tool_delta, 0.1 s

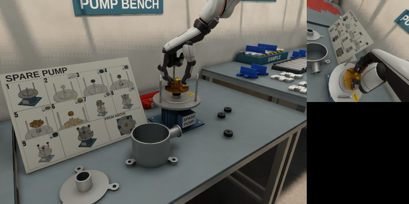R 87 236 741, 1 100 0, -96 1 27, 33, tips 21 40 176, 34 93 178, 9 94 178, -14 57 94, -31 56 85. Base. Camera 426, -1 41 91, 100 1 0

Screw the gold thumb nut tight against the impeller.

R500500499499501481501t500499500i500500500m500500500l500500500 B500500500
